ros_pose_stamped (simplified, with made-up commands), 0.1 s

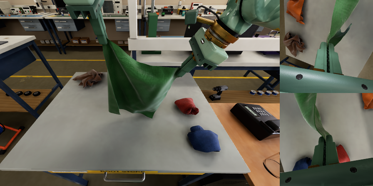R 507 -139 1075, 22 40 -89, 98 -5 21, 2. L 505 99 1181, 31 0 -95, -95 3 -31, 2. Base. Head 0 43. Camera 197 0 1268, 73 0 -68, 0 -100 0
right_pose: {position: {x: 0.5075, y: -0.1385, z: 1.0753}, orientation: {x: -0.691, y: -0.684, z: -0.223, w: 0.068}}
right_gripper: {position: 0.0019}
left_pose: {position: {x: 0.5054, y: 0.0985, z: 1.1814}, orientation: {x: -0.689, y: 0.708, z: -0.110, w: 0.109}}
left_gripper: {position: 0.0019}
base: {forward: 0.0000, left: 0.0000, turn_left: 0.000}
head: {pan: 0.000, tilt: 0.752}

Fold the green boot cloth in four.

right_pose: {position: {x: 0.4998, y: -0.1433, z: 1.0891}, orientation: {x: -0.697, y: -0.690, z: -0.193, w: 0.018}}
right_gripper: {position: 0.0000}
left_pose: {position: {x: 0.4992, y: 0.1075, z: 1.1688}, orientation: {x: -0.690, y: 0.707, z: -0.109, w: 0.107}}
left_gripper: {position: 0.0002}
